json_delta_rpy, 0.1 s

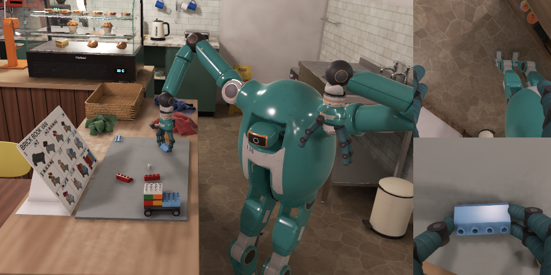R 174 -525 29, 1 1 -100, -18 -98 -1, 58, tips 0 -38 145, 12 37 147, -12 37 147. L 286 319 340, 0 0 -100, 0 -100 0, 126, tips 0 75 145, 12 -74 147, -12 -74 147. Base. Camera 1292 769 807, -68 -62 -39, -69 72 5

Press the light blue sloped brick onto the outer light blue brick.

{"right": {"position": {"x": 0.0, "y": 1.1, "z": 3.2}, "grip": 0.34, "thumb": {"thumb_x": 0.0, "thumb_y": 1.1, "thumb_z": -0.4}, "index": {"index_x": 0.0, "index_y": -2.0, "index_z": -1.1}, "middle": {"middle_x": 0.0, "middle_y": -1.0, "middle_z": -1.1}}}
